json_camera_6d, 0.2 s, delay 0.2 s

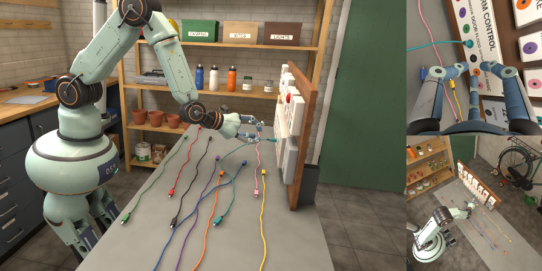R 187 -4 970, 89 28 37, 43 -21 -88, 25, tips 0 -20 147, 18 11 147, -18 10 147. Base. Camera 477, 3 -93 -36
{"arm": {"position": [0.187, -0.004, 0.970], "rotation": [0.164, -0.938, 0.305, 0.434, -0.209, -0.876], "gripper": 0.025, "thumb": [0.000, -0.020, 0.147], "index": [0.018, 0.011, 0.147], "middle": [-0.018, 0.010, 0.147]}, "base": [0.000, 0.000, 0.000]}

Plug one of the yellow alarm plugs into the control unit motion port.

{"arm": {"position": [0.190, 0.036, 0.934], "rotation": [0.040, -0.921, 0.387, 0.719, -0.243, -0.651], "gripper": 0.025, "thumb": [0.000, -0.020, 0.147], "index": [0.018, 0.011, 0.147], "middle": [-0.019, 0.011, 0.147]}, "base": [0.000, 0.000, 0.000]}
